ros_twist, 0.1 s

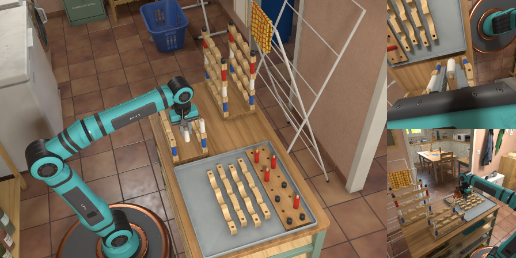R 427 188 1083, 1 0 -100, -95 -32 0, 21. Base. Camera 610 -987 2300, -9 70 -71, 100 4 -8

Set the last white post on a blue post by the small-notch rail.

twist: {linear: {x: -0.151, y: 0.092, z: -0.010}, angular: {x: 0.00, y: 0.00, z: 0.00}}
gripper: {position: 0.000}
cmd_vel: {linear: {x: 0.000, y: 0.000}, angular: {z: 0.00}}
